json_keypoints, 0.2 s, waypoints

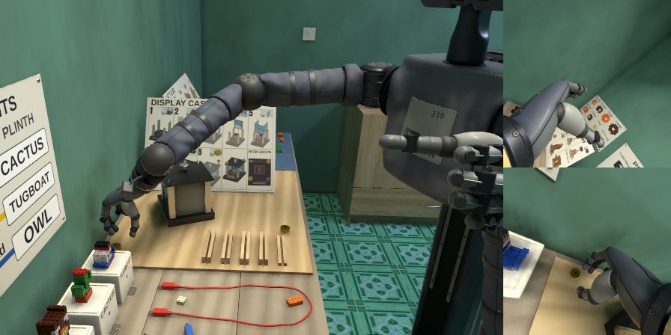R 727 -290 62, -2 -1 -100, 77 -64 -1, 36, tips 15 21 124, 24 73 125, 6 73 126, -10 40 66, -21 39 60. L 517 364 481, 95 -28 14, -25 -95 -21, 96, tips 15 12 123, 21 -106 124, 4 -106 125, -13 -107 122, -28 -104 102. Base. Camera 792 610 608, -37 -84 -40, -92 40 3
{"right": {"points": [729.5, -289.0, 182.2, 705.6, -271.8, 62.5, 748.9, -308.0, 61.9], "thumb": [15.2, 21.5, 124.0], "index": [23.5, 72.8, 125.1], "middle": [6.1, 73.0, 125.6], "ring": [-9.9, 40.1, 66.1], "little": [-21.5, 39.0, 60.0]}, "left": {"points": [403.2, 397.5, 463.8, 502.9, 309.2, 468.5, 531.4, 418.8, 493.4], "thumb": [15.0, 12.0, 123.1], "index": [21.1, -105.6, 124.2], "middle": [4.0, -106.2, 125.3], "ring": [-12.6, -106.9, 121.5], "little": [-28.2, -104.4, 102.2]}, "base": [0.0, 0.0, 0.000]}

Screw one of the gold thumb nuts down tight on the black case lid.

{"right": {"points": [744.1, -289.4, 169.4, 723.4, -270.7, 49.3, 766.0, -308.2, 49.5], "thumb": [15.4, 21.2, 124.0], "index": [23.5, 73.1, 125.2], "middle": [6.0, 73.1, 125.6], "ring": [-9.9, 40.1, 66.3], "little": [-21.3, 39.0, 60.1]}, "left": {"points": [402.4, 397.2, 463.9, 502.0, 308.8, 468.7, 530.5, 418.5, 493.6]}}
